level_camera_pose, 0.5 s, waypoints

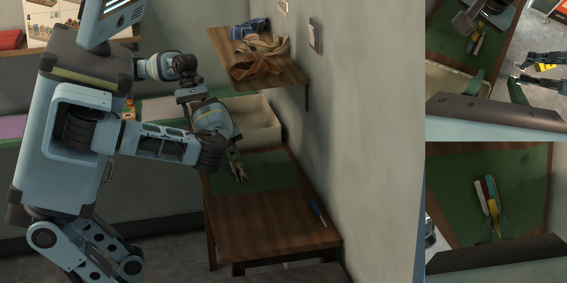R 8 937 1707, 34 94 5, 93 -35 13, 14. L -117 842 1833, 15 87 -47, -95 1 -30, 51. Base. Camera 994, -3 45 89, 100 8 0
R502734677534594505593465513014 L471711708515587453405501470051 B500500500

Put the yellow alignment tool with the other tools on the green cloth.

R500739687535594505593465513012
